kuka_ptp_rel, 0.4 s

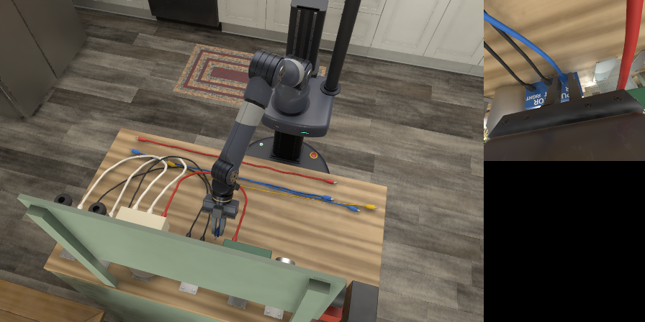R joints 13 52 68 15 29 -25, 713 -122 75, 54 0 -84, -1 100 0, 16. Torso joints 578. Base. Camera 1177 99 1288, -52 -15 -84, -26 97 -1

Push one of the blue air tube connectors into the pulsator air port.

PTP_REL {A1 -0.64, A2 3.36, A3 -3.02, A4 -0.51, A5 -0.47, A6 0.95}
GRIP(0.0)
